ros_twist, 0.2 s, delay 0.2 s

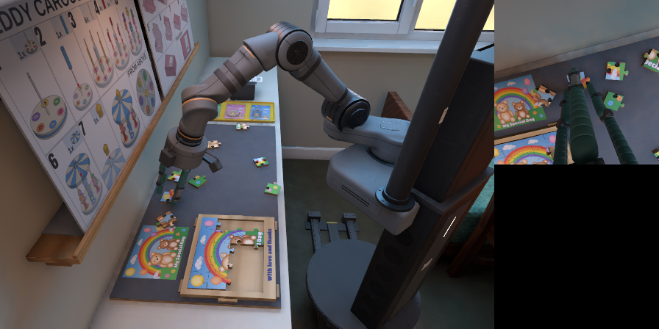R 344 581 33, 22 28 -93, 97 -19 18, 46. Base. Camera -301 779 633, 64 -46 -61, -58 -82 1

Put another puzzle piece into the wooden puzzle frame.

twist: {linear: {x: -0.089, y: -0.076, z: -0.003}, angular: {x: 0.00, y: 0.00, z: 0.00}}
gripper: {position: 0.038}
cmd_vel: {linear: {x: 0.000, y: 0.000}, angular: {z: 0.00}}
